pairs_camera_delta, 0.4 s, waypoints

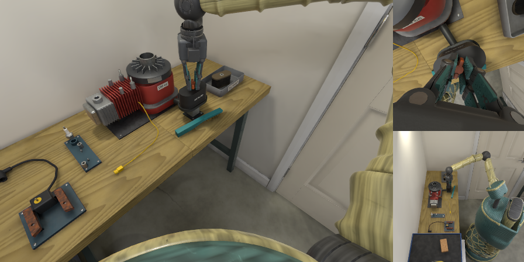R -13 -167 652, 0 69 72, 99 -10 9, 15. Base. Camera 501, 0 -69 -72

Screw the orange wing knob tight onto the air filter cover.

position x=+1 y=+0 z=+0 rotation rx=+0.0 ry=+29.0 rz=+30.4 grip=-5 | base forward=+0 left=+0 turn_left=+0.0
